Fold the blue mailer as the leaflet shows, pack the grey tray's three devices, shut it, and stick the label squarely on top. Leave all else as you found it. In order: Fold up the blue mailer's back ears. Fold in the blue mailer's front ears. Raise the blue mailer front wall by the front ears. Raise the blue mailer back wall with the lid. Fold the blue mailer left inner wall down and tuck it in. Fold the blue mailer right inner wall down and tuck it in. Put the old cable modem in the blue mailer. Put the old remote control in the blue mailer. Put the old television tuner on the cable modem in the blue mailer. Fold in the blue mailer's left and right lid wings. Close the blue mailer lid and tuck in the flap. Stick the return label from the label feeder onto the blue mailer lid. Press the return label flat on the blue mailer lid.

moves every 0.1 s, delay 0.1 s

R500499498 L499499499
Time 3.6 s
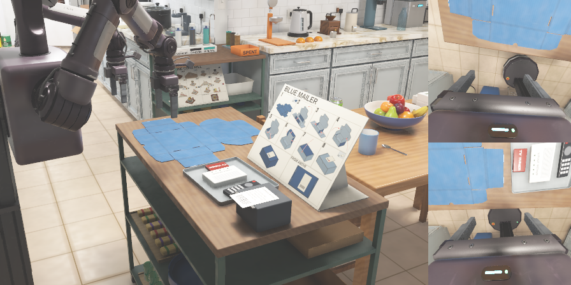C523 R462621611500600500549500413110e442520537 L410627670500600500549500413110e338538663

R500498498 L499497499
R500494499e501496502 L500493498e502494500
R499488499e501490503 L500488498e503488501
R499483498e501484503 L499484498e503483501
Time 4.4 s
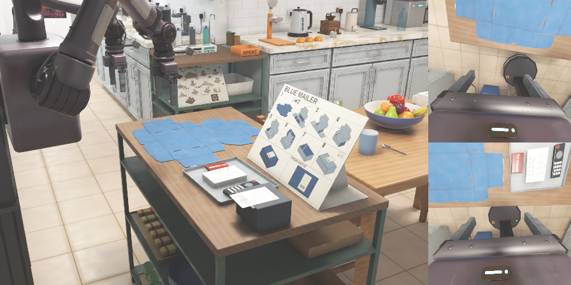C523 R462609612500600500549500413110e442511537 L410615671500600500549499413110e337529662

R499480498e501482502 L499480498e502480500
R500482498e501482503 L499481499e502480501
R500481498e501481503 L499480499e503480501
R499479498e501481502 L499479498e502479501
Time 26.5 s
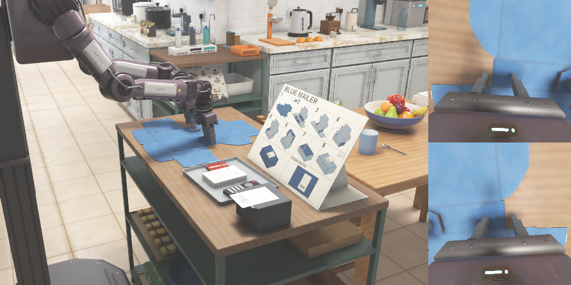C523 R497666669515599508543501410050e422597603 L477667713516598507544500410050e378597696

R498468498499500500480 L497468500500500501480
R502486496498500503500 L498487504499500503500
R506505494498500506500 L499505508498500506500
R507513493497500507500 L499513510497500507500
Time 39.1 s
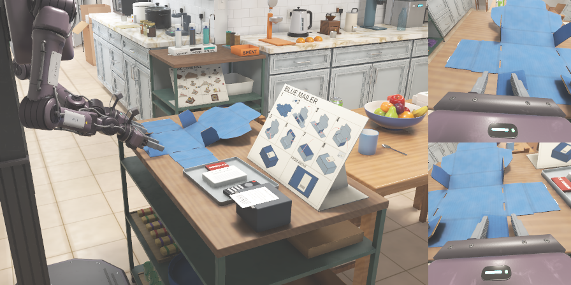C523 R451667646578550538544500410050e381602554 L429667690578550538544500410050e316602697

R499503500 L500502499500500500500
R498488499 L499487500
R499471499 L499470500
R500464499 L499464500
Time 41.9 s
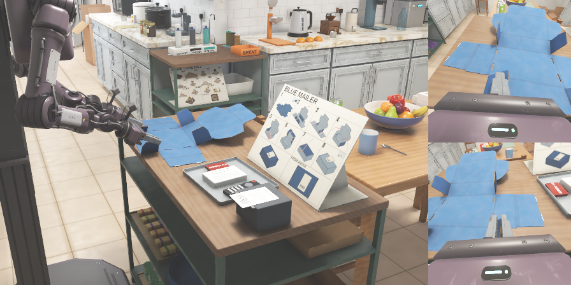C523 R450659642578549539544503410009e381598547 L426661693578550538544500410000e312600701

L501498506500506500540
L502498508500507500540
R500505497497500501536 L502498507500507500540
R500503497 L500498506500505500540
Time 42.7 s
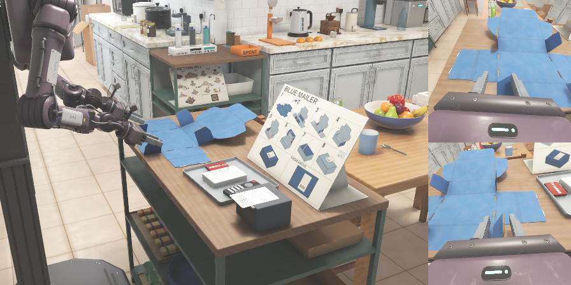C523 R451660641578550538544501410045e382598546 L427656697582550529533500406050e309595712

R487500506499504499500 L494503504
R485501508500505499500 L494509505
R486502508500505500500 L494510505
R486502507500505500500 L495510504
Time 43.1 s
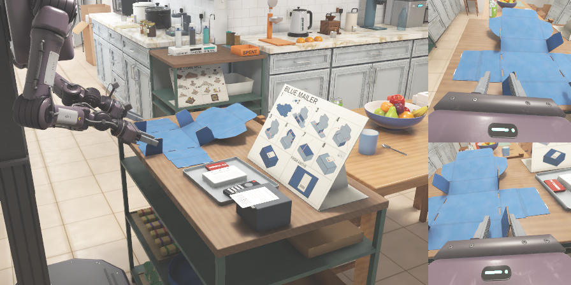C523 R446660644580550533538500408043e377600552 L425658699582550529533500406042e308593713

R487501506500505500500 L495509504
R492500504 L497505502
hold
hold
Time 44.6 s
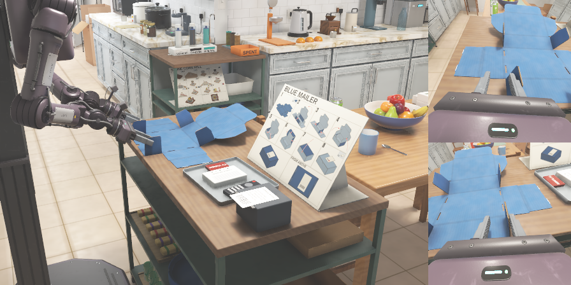C523 R442661647582550529533500406043e373601558 L423661701582550529533500406042e307593713

R503500494500498500500 L494474497500498500500
R503500494500498500500 L497479488501496500500e498503493
R504499493500498500500 L501494482501495500500
R505499493500497500500 L504510482500495500500
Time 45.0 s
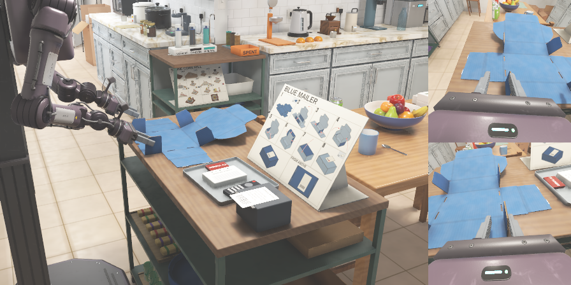C523 R444661645581550531536500407037e375600553 L421651698581550532537500407042e305593712

R504500494 L505522488
R504500495501498500500 L504527495
L501518499
R500499499
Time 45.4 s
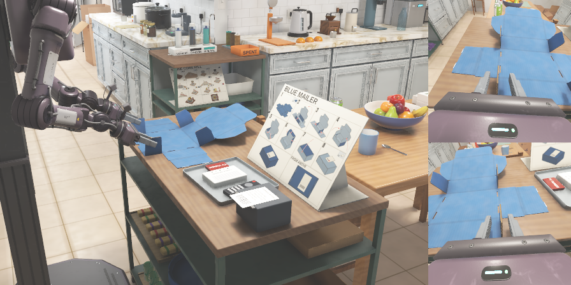C523 R446661642579550534539501408037e377599551 L423659694579550535540500408042e308597706

hold
hold
L499500500
hold
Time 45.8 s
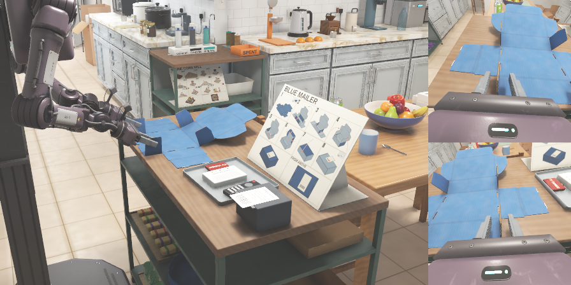C523 R446661642579550535540501408037e377599550 L423661694579550534540500408042e309597706

R499500500500500500464 L499500500500500500460
L499500499500499500460
R499499499 L499500499500499500460
hold
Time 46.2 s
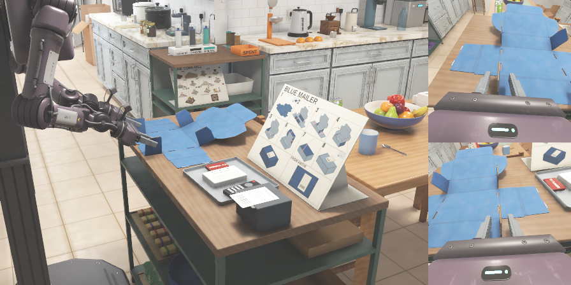C523 R446661642579550535540501408037e377599550 L423661694579550535541500409034e309597705

L499499499501500500474
hold
hold
hold
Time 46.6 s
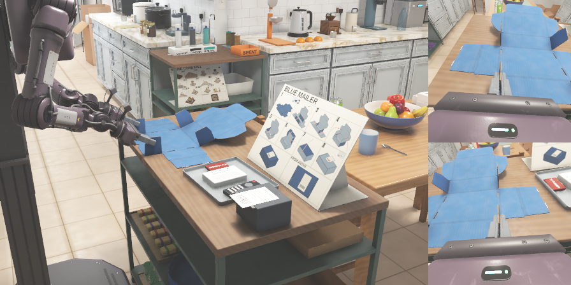C523 R446661642579550535540501408003e377599550 L423661694579550535541500409002e309597705

L499499501500500500500
hold
L499500501
R500500499499500499500
hold
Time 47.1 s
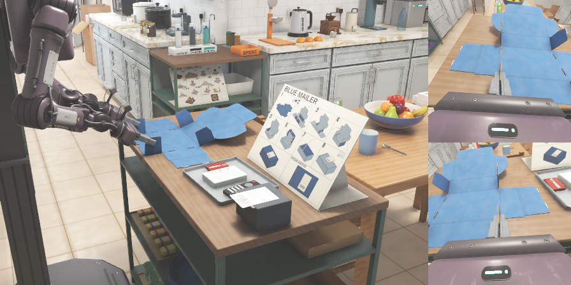C523 R446661642579550535540501408002e377599550 L423661694579550535540499409002e309597705

hold
R503500501500499500500 L500499503501499500500
R506500504500498500500 L501499505501498500500
R507500505499498499500 L502500505501498500500
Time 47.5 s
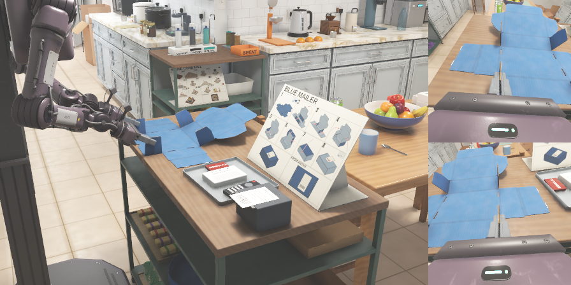C523 R446661643579550536541501409002e378599550 L423661695579550535541499409002e309597705

R507499504498498500500 L503500505500498501500
R506499503497499504500 L503499504499498505500
R505498502496500508500 L503498504497499509500
R506498502494500512500 L505498504495500513500
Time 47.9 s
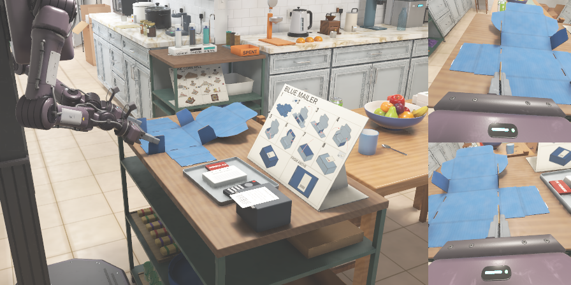C523 R449660645575554537543501410002e380600551 L425660696576554536544500410002e310598705

R507498502492500515500e510504505 L507498505493500515500
R508499502492500516500 L507499505493500517500
R508500503492500517500 L508500504493500517500
R508501503491499517500 L508501504493500518500
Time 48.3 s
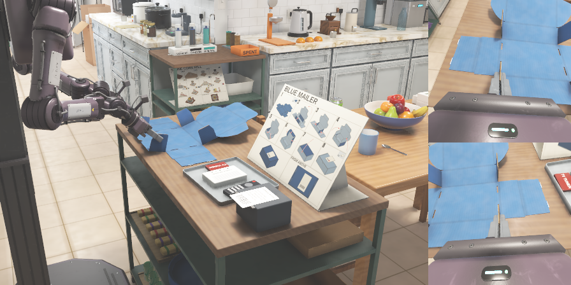C523 R452659647563571531543501410002e383601553 L427659698564571530543499410002e313598707

R508501503491499517500 L508501504493500518500
R508502502492500517500 L508502505493500517500
R508503502492500517500 L507503505493500517500
R508504502491499517500 L507503505493500517500
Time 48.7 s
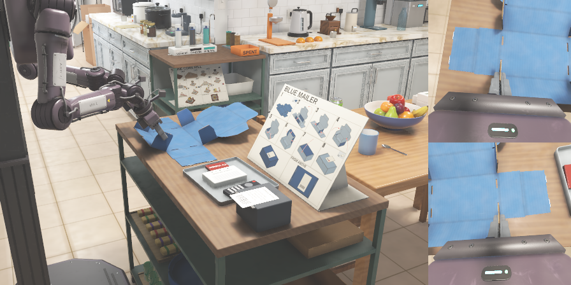C523 R456659649540589520543501410002e387606565 L432659700541589519543499410002e322604697

R508504502491499517500 L507504505494500517500
R508505501492500517500 L507505505494500517500
R507506501492500516500 L506506505494500516500
R507506502493499513500 L506506505495500513500
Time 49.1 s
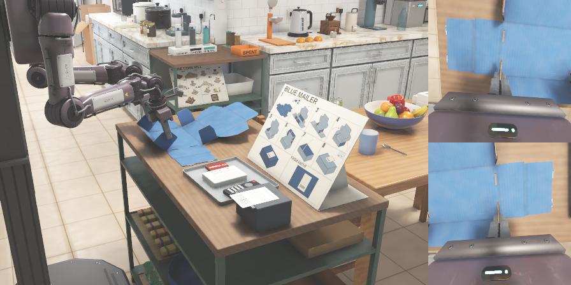C523 R459659650519598510543501410002e391608577 L435659701519598509544499410002e334607688

R508507502495499509500 L507507505497500509500
R509508503 L508508506499500504500
R510510503 L509510506
R511513504 L510513506
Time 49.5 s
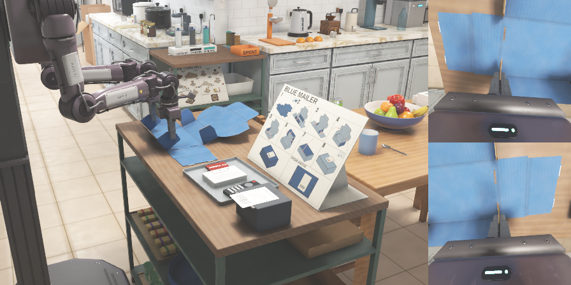C523 R462660652503600502543500410002e397607587 L438660702504600501544499410002e347607685

R513516505 L512516507
R513518504 L511518507
R511518503 L509519506
R507517502 L506518505
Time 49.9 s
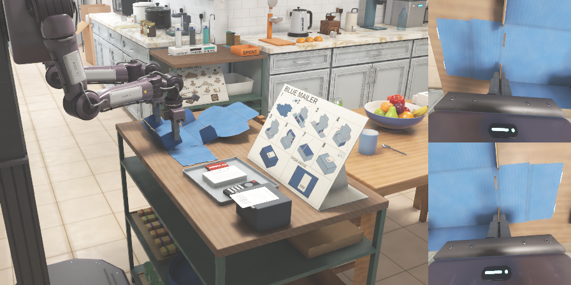C523 R466663654503600501542500409003e400606592 L442663705503600501544499410003e353607686

R505516501501499498500 L503517504
L500515502
R499510498501499498513
R498508498 L497511500
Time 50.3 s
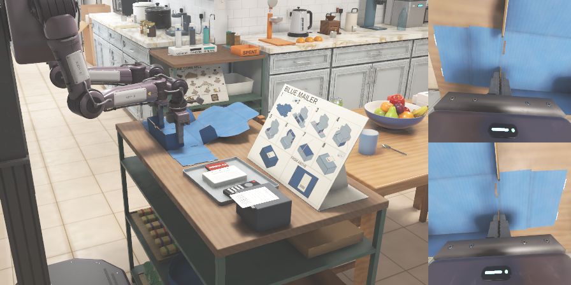C523 R469666655503600502543500410003e401606594 L444665706504600501544500410003e354607687

hold
R498508497501500498500
hold
hold
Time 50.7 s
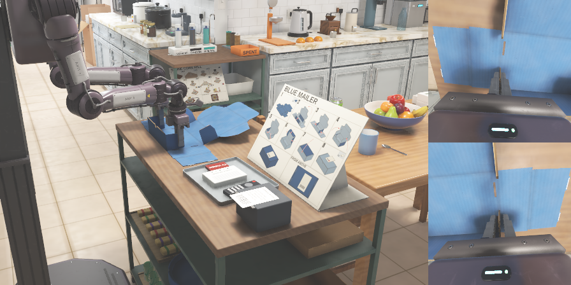C523 R468668654503600502543500410016e400607593 L445666706504600502544500410002e354607687

R499495501501500498510
R500478499503499492500
R500461498506498486500
R501463499504492488500
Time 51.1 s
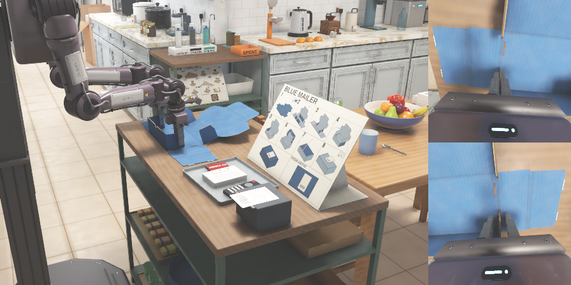C523 R469661654512599506544500410026e397607585 L445666706504600502544500410002e354607687

R505474502501486492500
R508485504498483495500
R508491505496482497500 L495510500
R508493504496482498500
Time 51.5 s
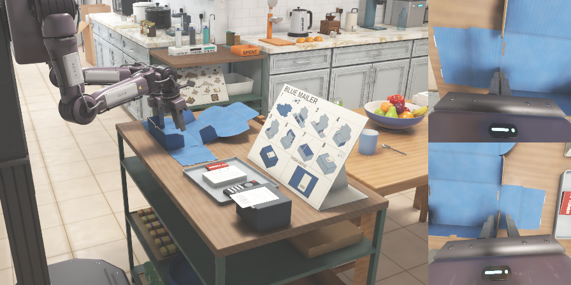C523 R470651654521597511559496420026e398607583 L445666706505600502544500410002e353607687

R508493504496482498500
R507494504496482498500
R507494504496482498500
R508493505496482498500
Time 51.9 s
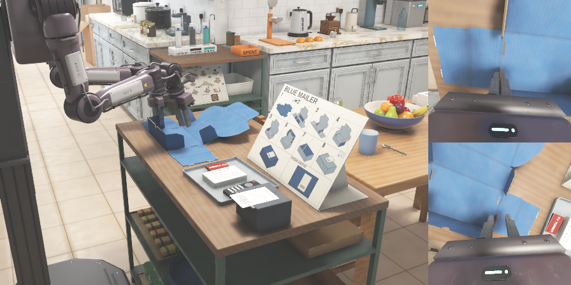C523 R474649656522597511579489440026e401607585 L445666706504600502544500410002e353607687

R508494505496482498500
R509496504496482499500
R509497504496482500500
R510499505496482501500
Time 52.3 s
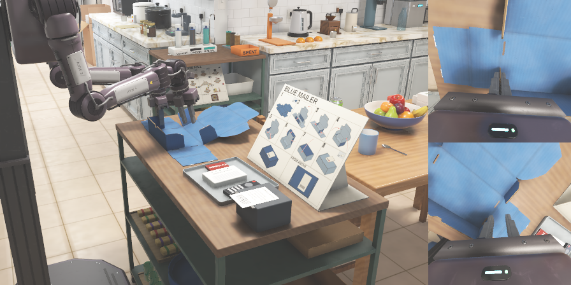C523 R479646658521597511592484465026e404606588 L445666706504600502544500410002e353607687

R511501506496482502500
R511502507496482503500
R512503506496482504500
R513504506495483504500
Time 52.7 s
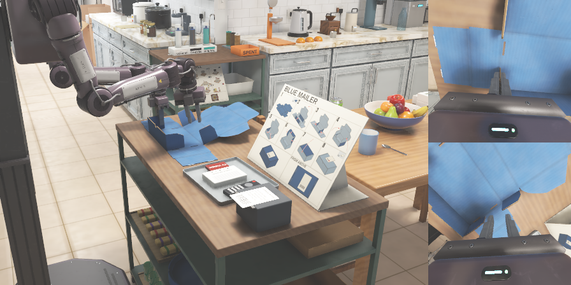C523 R484647661514599509599486498026e410603598 L445666706504600502544500410002e353607687

R512505506495483504500
R512504507496483504500
R513504506496483504500
R513504506496482504500
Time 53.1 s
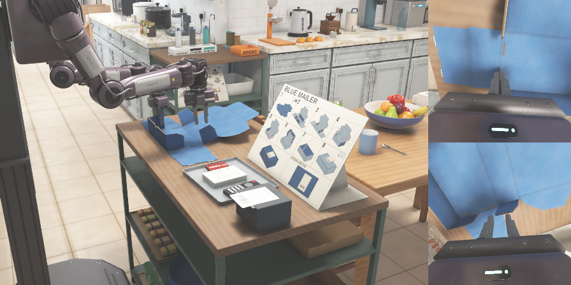C523 R490649663506600505597493522026e417600603 L445666706504600502544500410002e353607687

R511504506496484504500
R506502504497490502500
hold
R499499500500500500500
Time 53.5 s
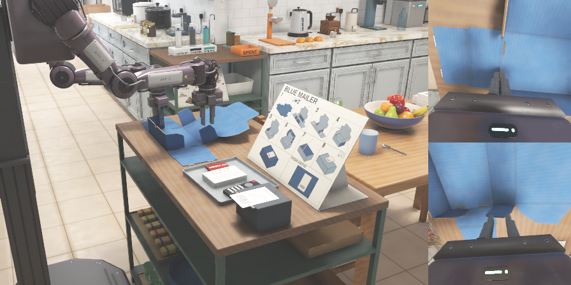C523 R495651666500600500590500543026e426594608 L445666706504600502544500410002e353607687

hold
R499499500
R499500500
R500503500
